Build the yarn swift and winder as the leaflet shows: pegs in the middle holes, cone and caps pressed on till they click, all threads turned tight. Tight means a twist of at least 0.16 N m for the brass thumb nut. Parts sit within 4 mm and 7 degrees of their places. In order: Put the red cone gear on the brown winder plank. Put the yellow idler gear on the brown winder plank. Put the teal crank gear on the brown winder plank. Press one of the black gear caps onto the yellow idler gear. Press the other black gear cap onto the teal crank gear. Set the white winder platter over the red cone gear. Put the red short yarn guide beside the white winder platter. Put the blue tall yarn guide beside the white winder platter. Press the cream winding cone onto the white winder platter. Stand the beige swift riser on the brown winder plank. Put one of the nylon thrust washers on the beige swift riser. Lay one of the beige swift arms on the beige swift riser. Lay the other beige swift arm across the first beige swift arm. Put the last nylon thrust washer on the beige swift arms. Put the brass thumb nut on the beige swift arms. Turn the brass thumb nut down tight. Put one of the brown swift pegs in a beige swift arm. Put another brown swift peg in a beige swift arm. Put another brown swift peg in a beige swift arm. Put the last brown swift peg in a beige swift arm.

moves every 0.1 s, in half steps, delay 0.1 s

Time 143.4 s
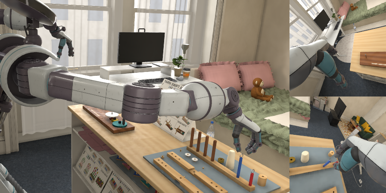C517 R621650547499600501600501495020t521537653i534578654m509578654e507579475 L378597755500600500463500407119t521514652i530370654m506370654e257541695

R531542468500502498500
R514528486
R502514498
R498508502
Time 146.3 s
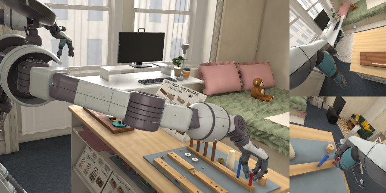C517 R629675540500600500600500494004t522544653i534568655m509569655e509588481 L378597755500600500463500407119t521514652i530370654m506370654e257541695

Rt500507498i499499499m500497499
Rt500506498i499501499m500497499
Rt500505499i499499500
Rt500504499
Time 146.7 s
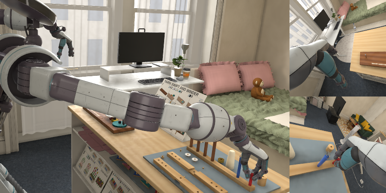C517 R629675539500600500600500494003t522545653i534568654m509569655e509588481 L378597755500600500463500407119t521514652i530370654m506370654e257541695

hold
Ri500498499
hold
R500496500
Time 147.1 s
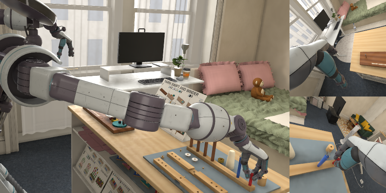C517 R629675539500600500600500494003t522545653i534568654m509569654e509588481 L378597755500600500463500407119t521514652i530370654m506370654e257541695

R500488500
R498472500t500505499
R496454501e497480491
R491434507m499497499e494472487
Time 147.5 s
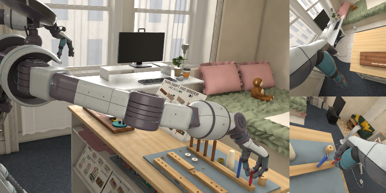C517 R629671540500600500600500494003t522545653i534568654m509569654e509587480 L378597755500600500463500407119t521514652i530370654m506370654e257541695

R486416514i499497499e492470485
R476406523t500505498m500496498e491470482
R469398530t500506498m500496498e492470485
R462402535e490474484
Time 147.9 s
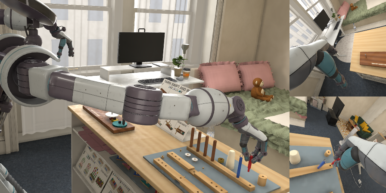C517 R625653543500600500600500494002t522546653i533568654m509569654e507581476 L378597755500600500463500407119t521514652i530370654m506370654e257541695

R455410542e490474486
R445434554500498502500e495480493
R433458564e497488495
R424486573e500494500
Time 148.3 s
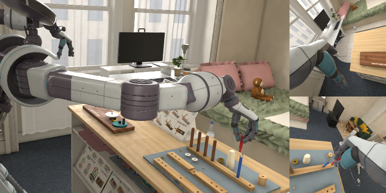C517 R614636553500600500600500494002t522546653i533568654m509568654e505576473 L378597755500600500463500407119t521514652i530370654m506370654e257541695

R419502578e503498505
R416510582500498502500e506498511
R414512582e508498513
R416510582e513494522
